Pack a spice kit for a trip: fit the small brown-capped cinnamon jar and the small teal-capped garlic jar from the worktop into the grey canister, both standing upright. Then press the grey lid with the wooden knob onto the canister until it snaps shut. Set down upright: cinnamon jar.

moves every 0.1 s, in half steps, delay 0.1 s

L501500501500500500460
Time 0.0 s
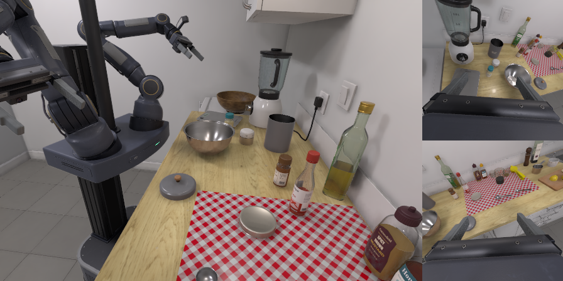C526 R429537348579555473462510408110e354487434 L486525513571556459460484410110e370504516

L506506497501502501460
L513514493504504504460
L528532482510510507460
L543552472516518512467
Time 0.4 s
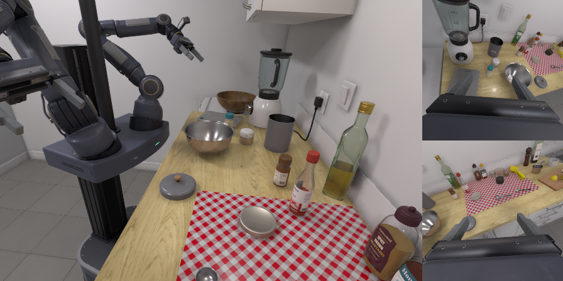C526 R429537348579555473462510408110e354487434 L487527512570559459459485410083e371503517

L554566463520522516500
L561576459523524519500
R503500500 L564580458525526518500
L564578458525526518500
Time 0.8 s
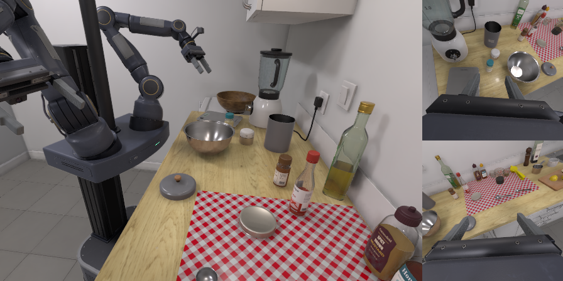C526 R429537348579555473462510408110e354487434 L498541505555572458446493416057e386492524

L564578458525526518500
L565578457523526519500
L565578457523526519500
L564578458525526518500
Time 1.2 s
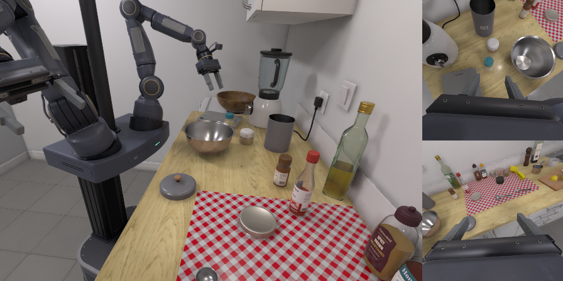C526 R429537348579555473462510408110e354487434 L512557496537585463432498427057e414480530

L560574460523524516500
L557568463522522515500
L546554472519518512500
L531538479513514510500
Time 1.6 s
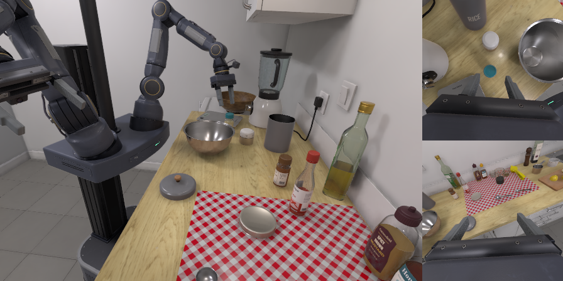C526 R429537348579555473462509408110e354487434 L524572488521594473420500440057e447481537

L515518490
hold
L499498501501500499500
L497500500
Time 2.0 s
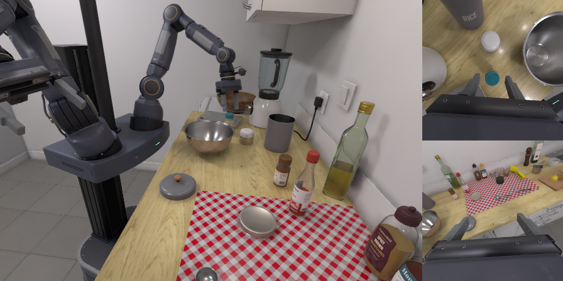C526 R430537348579555473462509408110e354487434 L527576486516596476418500443057e459485539

hold
hold
L500504500501500501500
L500512500504500504500
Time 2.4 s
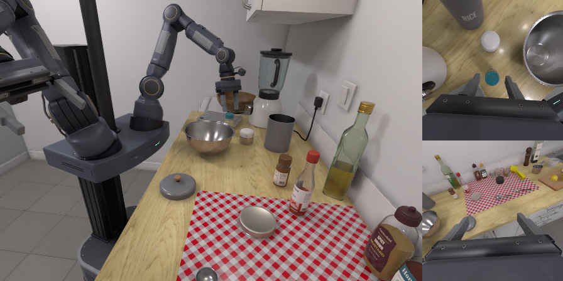C526 R429537348579555473462509408110e354487434 L527576486517596476418500443057e459485538

L500522500510500507500
L499530499513500510500
L500532497512500508500
L500528497510500507500
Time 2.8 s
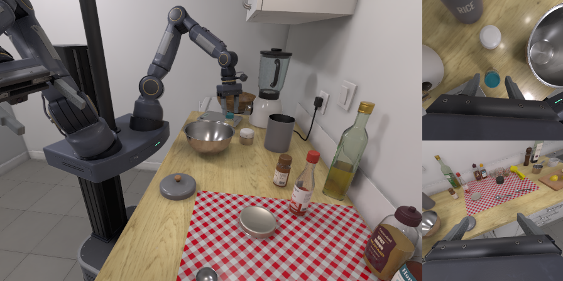C526 R429537348579555473462509408110e354487434 L527580486512598482418500443057e464487538

L500516500507500504500
hold
hold
L497500500
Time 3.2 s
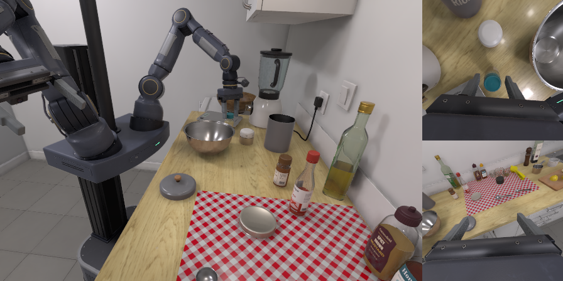C526 R430537348579555473462509408110e354487434 L527584485509599487418500443057e469489537

hold
L499500499500500500460
L500498500500500500460
L500498500500500500460
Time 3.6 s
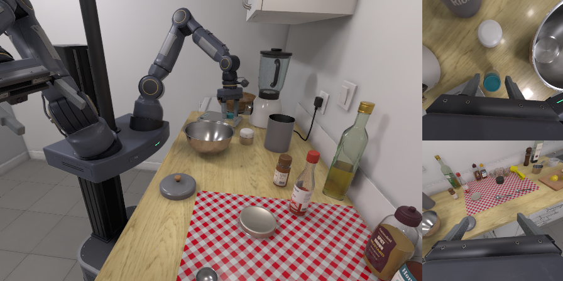C526 R429537348579555473462509408110e354487434 L527584485509599487418500443055e469489537

L499498501500500500460
L497500500500500500462
hold
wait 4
L499486501
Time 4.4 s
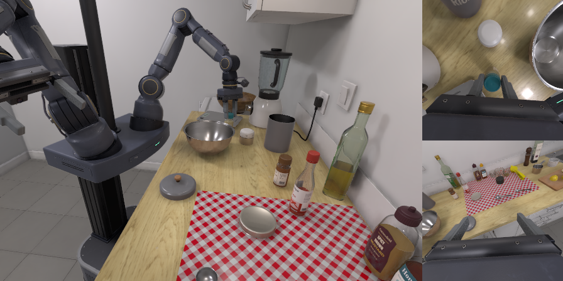C526 R429537348579555473462509408110e354487434 L527584485509599487418500443038e469489537

L500470500
L500440500
L500414500
L507392496498502496500
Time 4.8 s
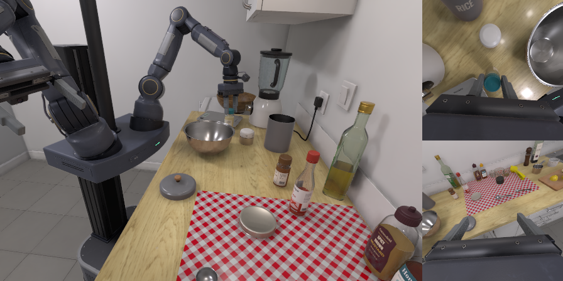C526 R430537348579555473462509408110e354487434 L527576486509599487418500443038e466487537

L519390488498502490500
L543396477497506480500
L563412466495508473500
L582438457493510469500
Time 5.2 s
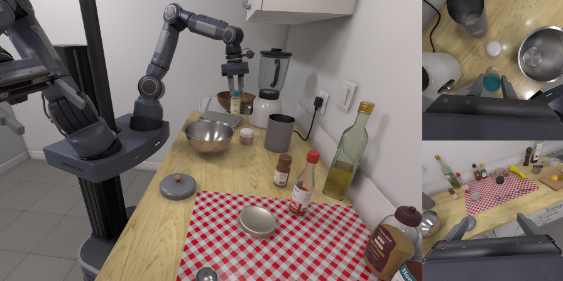C526 R429537348579555473462509408110e354487434 L531557483515598485417505445038e460485536

L596458448492512468500
L603480446492512468500
L603492446492510468500e562526484
L598498449493510469500
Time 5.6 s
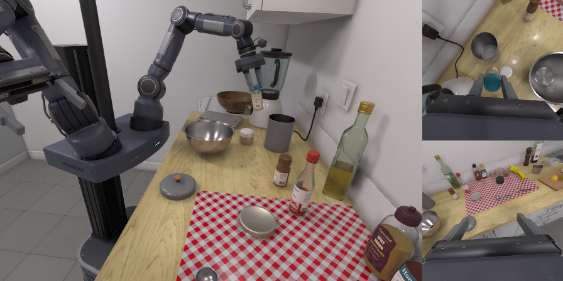C526 R430537348579555473462509408110e354487434 L553547472536590478415522452038e468487533

L585498454493510472500
L564498464495508479500
L539498479497504486500
L517498491
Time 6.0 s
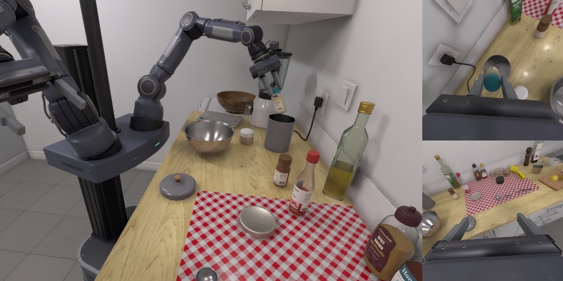C526 R430537348579555473462509408110e354487434 L568547463549583472417534456038e479492530

hold
hold
L499498501
hold
L499502501500500503500
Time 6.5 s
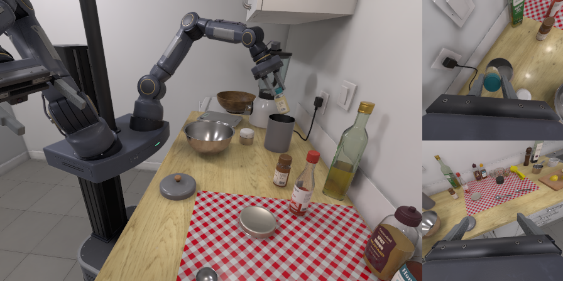C526 R430537348579555473462509408110e354487434 L570547462551581472418536456038e480493529

L500506500502500507500
L501514499503500511500
L506522497506500517500
L507528498506500522500
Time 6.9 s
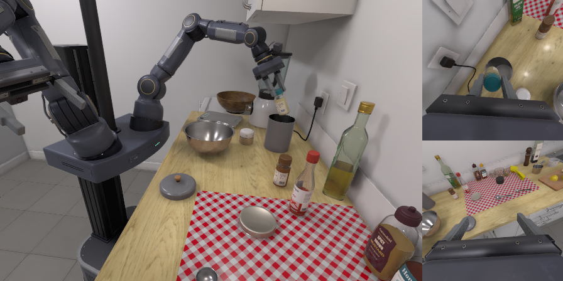C526 R430537348579555473462509408110e354487434 L570549462547584473416533456038e482494528

L508530497508500524500
L507532496509500525500
L507530496508500524500
L507530498508500524500
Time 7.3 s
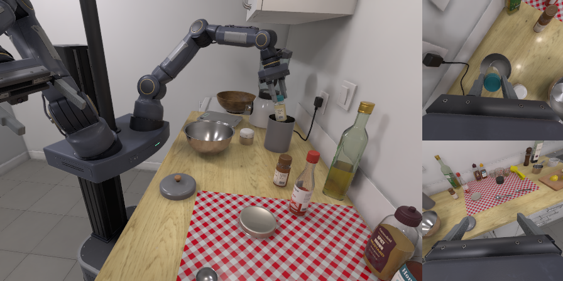C526 R430537348579555473462509408110e354487434 L572555462532592478412521458038e491500522

L508528500508500524500
L507536498508500524500
L506546497506500522500
L501558499506500517500e538548478
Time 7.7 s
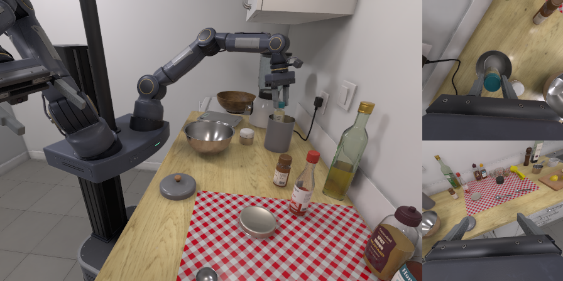C526 R430537348579555473462509408110e354487434 L574562461515597483409507459038e500509514

L500568500505500510500e525538494
L497568503
L494560503
L496544502
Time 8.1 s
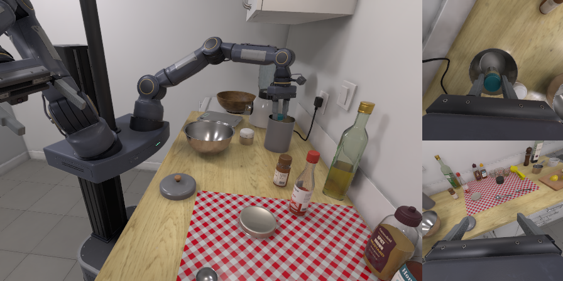C526 R430538348579555473462510408110e354487434 L575576461507599486409500459038e505516512

L497530500
L499516501
hold
hold
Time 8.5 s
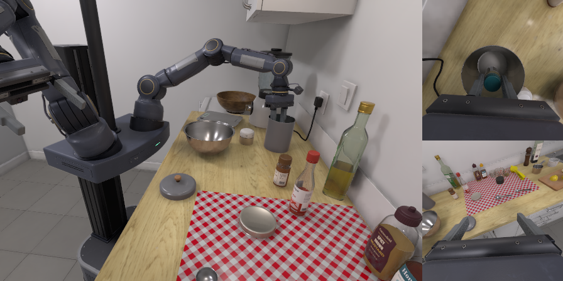C526 R430537348579555473462509408110e354487434 L574583461507599486409501459038e506517513

hold
L499498501
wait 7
L497498500500500500510
L497498500500500500505
hold
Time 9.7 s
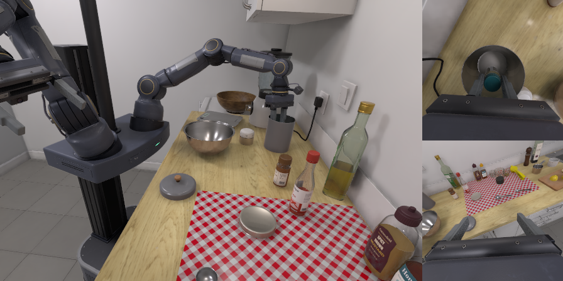C526 R430537348579555473462509408110e354487434 L574583461507599486409500459038e506517513

hold
hold
L499498501
hold
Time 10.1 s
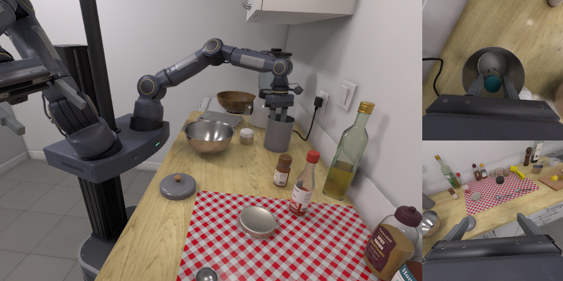C526 R430537348579555473462509408110e354487434 L574583461507599486409500459043e506517513

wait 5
L497498500
L496496502
hold
hold
hold
L497490500
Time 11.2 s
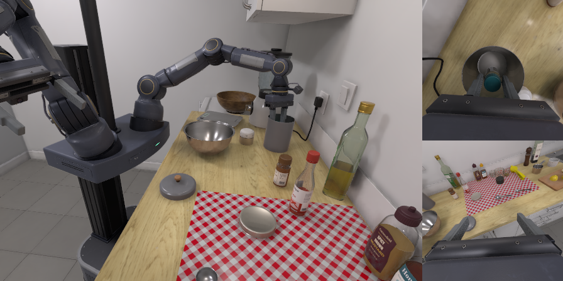C526 R430537348579555473462509408110e354487434 L574582461507599486409500459043e506517513

L497476500
L499446501
L499424499
L495418485499500501500
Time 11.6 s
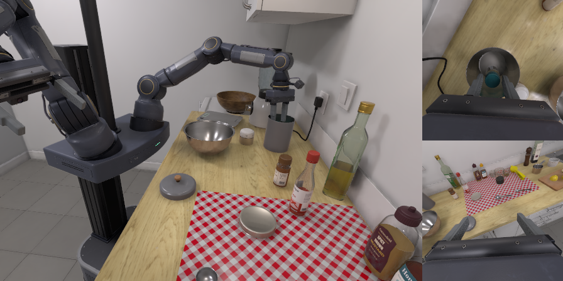C526 R430537348579555473462509408110e354487434 L574575461507599486409500459043e505516513

L492430465497500500500
L487456438494498497500
L480482416491498495500
L477498399489498495500
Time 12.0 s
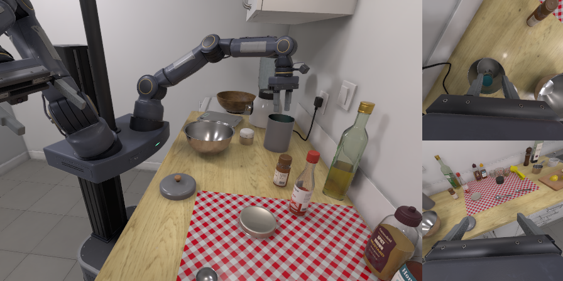C526 R430537348579555473462509408110e354487434 L573563452508598483409500458043e503513506

L476502392489498495500e503510456
L477502388489498495500
L477502388489500495500
L477500388487500493500
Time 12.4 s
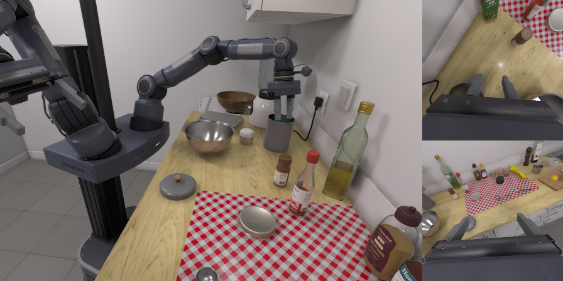C526 R430538348579555473462509408110e354487434 L568564430512596476410500457043e503515497

L475502389487498493500
L476506392489498495500
L477514393489498495500
L480528407487498493500
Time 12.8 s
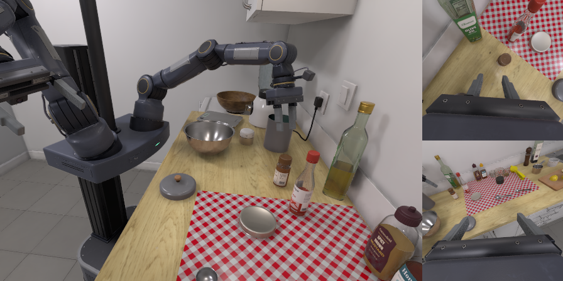C526 R429538348579555473462509408110e354487434 L563565407515594468410500456043e501518485

L485542428487498493500
L492542459491500495500e507518496
L495532485494500497500
L499518499496500499500
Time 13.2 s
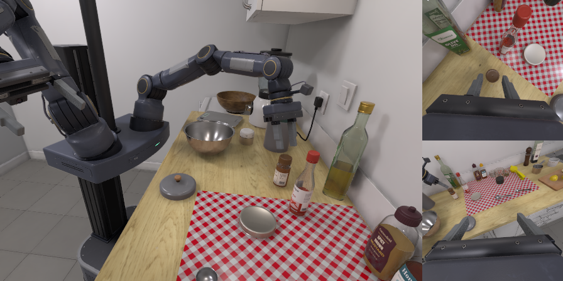C526 R429538348579555473462510408110e354487434 L561572394519591462411500455043e501522478

hold
hold
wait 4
L499496504
hold
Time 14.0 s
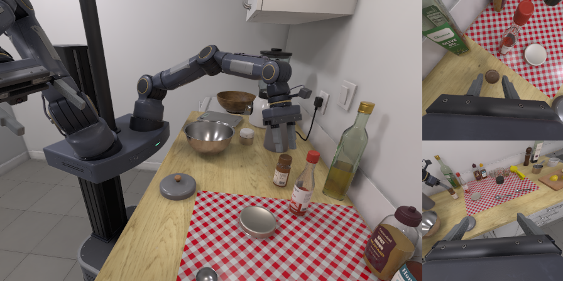C526 R429538348579555473462510408110e354487434 L561575394519590461411500455043e502523479

hold
L499500501
L499500501500500500514
L499508501
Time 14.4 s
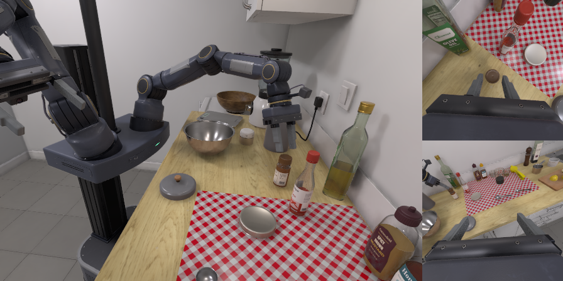C526 R429538348579555473462510408110e354487434 L561575394519590461411500455043e502523479

L497516500
L499530499
L500536497
L500532497
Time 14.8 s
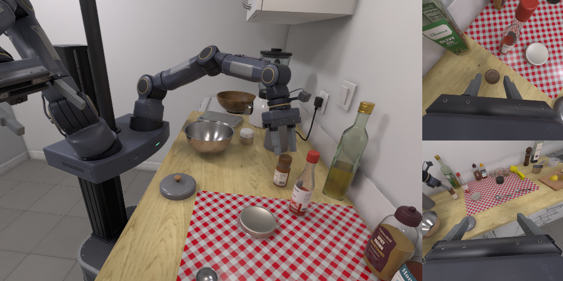C526 R429538348579555473462510408110e354487434 L561578394519590461411500455056e502524479

L499522499
L499510501
hold
hold
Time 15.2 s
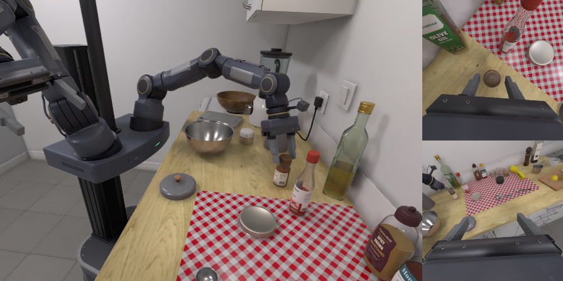C526 R429538348579555473462510408110e354487434 L561583393519590461411500455057e503525479

hold
L499498501500500500460
L499498501500500500460
L499498501500500500460
hold
L497498503499500499460
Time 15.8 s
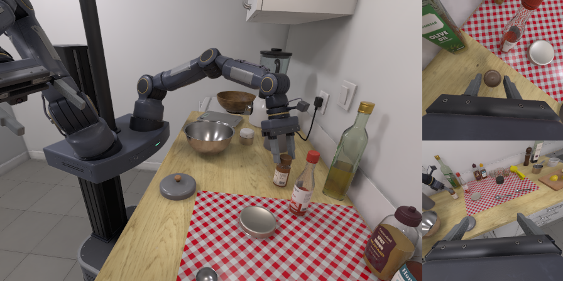C526 R429538348579555473462510408110e354487434 L561583393519590461411500455042e503525479

L497500503499500499490
L500500503500500500490
L500500503500500500490
hold
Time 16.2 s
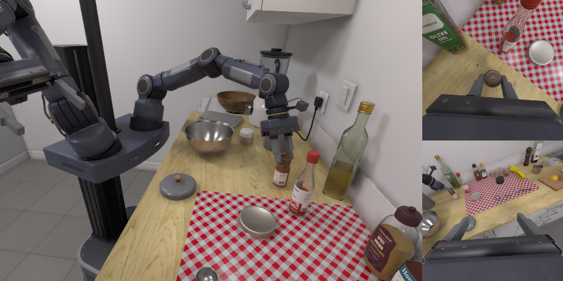C526 R429538348579555473462510408110e354487434 L561583393519590460411500455038e503525479

hold
hold
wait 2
R506506508499496501460 L499488501
R516516515499490504460 L499472501
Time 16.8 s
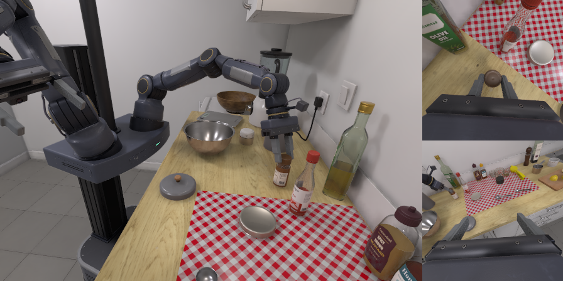C526 R429538348579555473462510408110e354487434 L561583393520590460411500455038e503525479

R533534526497482506460 L500440500
R548548534497474509460 L499416501499500499500
R558560544496468510460 L499398507498500496500
R565566548495464511470 L499392518498500496500
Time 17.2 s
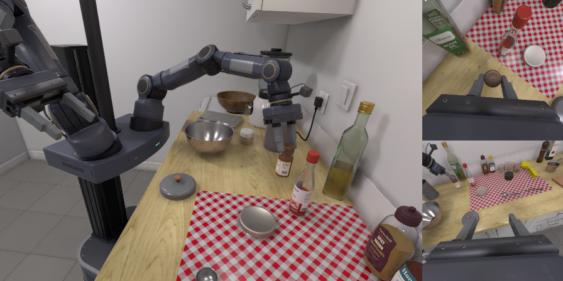C526 R437545353579559484475506403070e354486429 L561571393520590460411500455038e501522478

R567568552495462511500 L504398542497500494500
R565568550496464513500 L508414565496502493500e496456560
R567570552495464514500 L513430589495502490500e498450589
R568568550493464513500 L512448602495502490500
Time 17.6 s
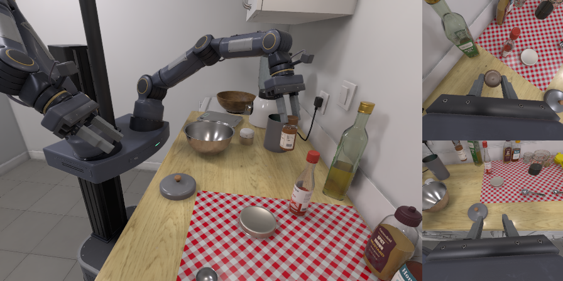C526 R449558361577564500498503400043e359483414 L562554400523588459410503456038e498514484

R565566548495462511500 L512468607497502489500
R567568549496462513500 L513480614497502489500
R565568548496464513500 L513490611495502490500
R565568548495464511500 L513494614494500489500
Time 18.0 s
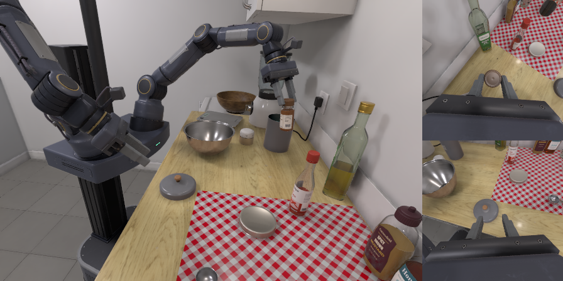C526 R465574372566572519527500404043e374481397 L566546424530584456410510457038e496504505

R559564545495466511500 L512498613494502489500e472480594
R554556539496470510500 L513498614495502487500e469486589
R541540530496478507500 L513498606497502489500e470490576
R523526519497486503500 L508496593495500490500
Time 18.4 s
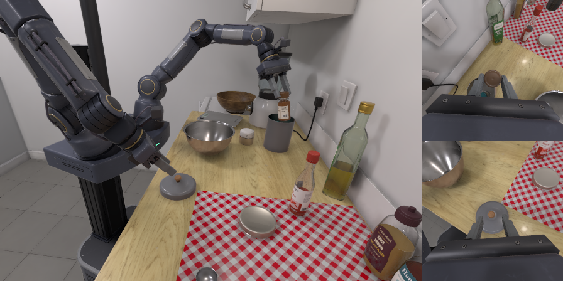C526 R478587381555578531549500413043e394483384 L569546447537580452411516457038e489499525

R509510508499494501500 L505496565496500493500
L503496541
L501498517
L499498507501500499500
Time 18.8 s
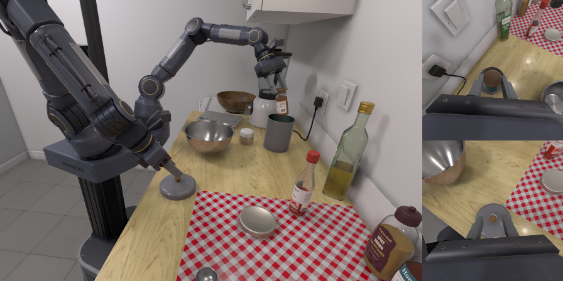C526 R480589383552579532552500415043e400484382 L570546459540577450411518457038e484497534

hold
hold
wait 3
R496498502 L499498499
hold
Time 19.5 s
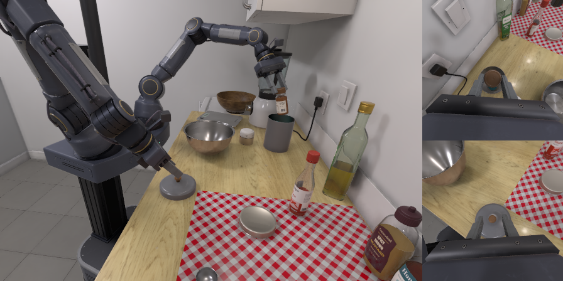C526 R480589383552579532552500415043e400484382 L570546459540577451412519457038e483497535

hold
hold
R501514501 L502500489
R504530504 L511504477500500503500
R506540505 L518522473505500510500
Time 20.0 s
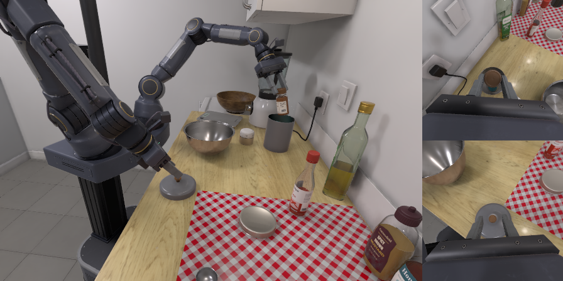C526 R480591383552579532552500415043e401484381 L571546458540577451412518457038e484497534

R506536505 L518542478506500517500
R503522506 L517554485508500521500
L517558491509500522500
L517566494511500521500
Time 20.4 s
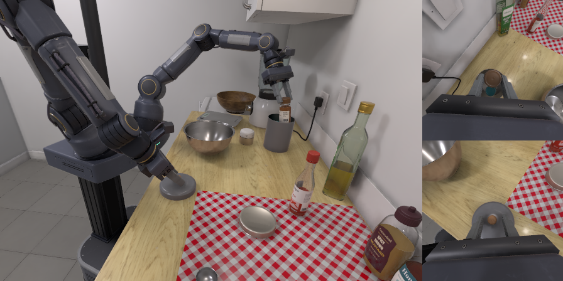C526 R481597384552579532552500415043e406487377 L575555453530584455410509458038e493503527

L513572495509500520500e548552466
L507574496505500513500e538546483
L503576500502500507500
L499570501
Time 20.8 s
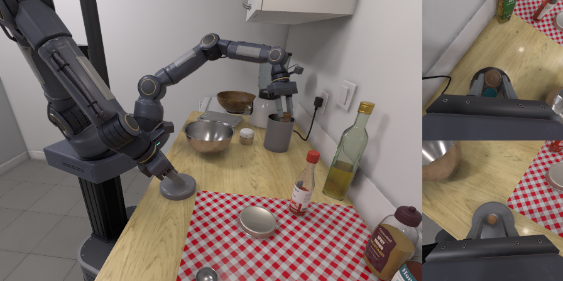C526 R481597384552579532552500415043e406487378 L578570452519589459409500458038e502513521

L499558501
L497538500
L497526500
hold
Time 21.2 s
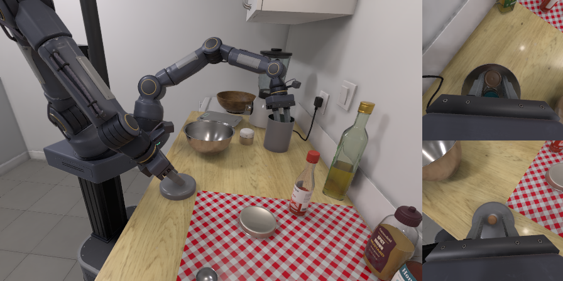C526 R481597384552579532552500415043e406487378 L578581452519589459409500458038e504516522

L499502501
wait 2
R497500500500500500460 L497500500501500501510
R497498500500500500460 L497500500501500501505
R497498500500500500460
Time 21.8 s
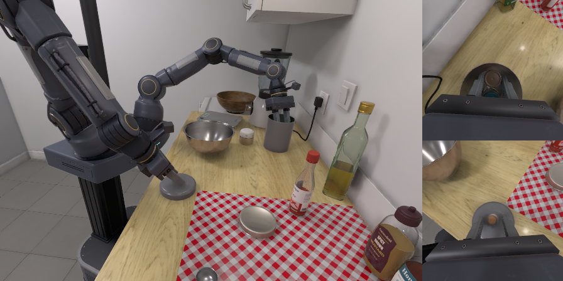C526 R481597384552579532552500415043e406487378 L578582452518589459409500458038e505517522

R499498501
R499500501500500500467
hold
hold
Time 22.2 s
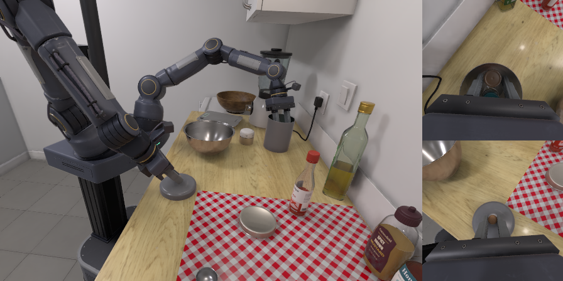C526 R481597384552579532552500415019e406487378 L578583452518590460409500458043e505517521

L499498501
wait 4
R499486501 L497484500
R499470501 L497468500
R500442500 L499438501
R500420500 L494420503
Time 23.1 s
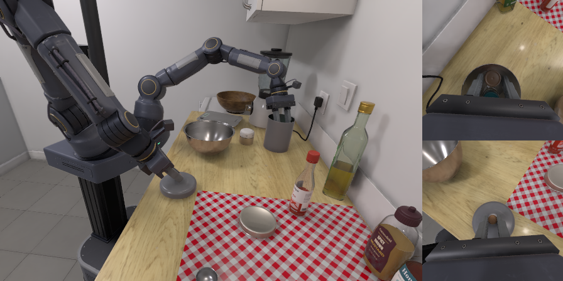C526 R481595384552579532552500415019e404486379 L578580452518590460409500458043e504516521

R511404505 L478414509499496499500
R529400513500502497500 L457426517499492499500e461454527
R557420527501504496500 L430452528499488499500e442442547
R582442536503506494500 L411474537499484499500e424434555
